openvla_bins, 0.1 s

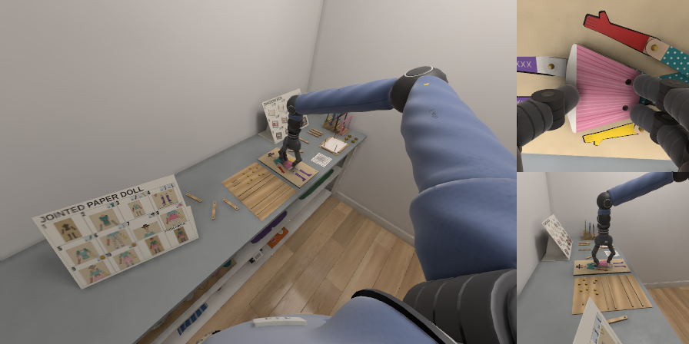R 191 -64 1059, 1 72 69, -68 -50 54, 48, tips 0 -33 177, 15 37 180, -15 37 179. Base. Camera 733, 0 -72 -69

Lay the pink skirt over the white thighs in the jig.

128 129 128 128 128 128 55 128 128 128 128 128 128 128 128 128 128 128 128
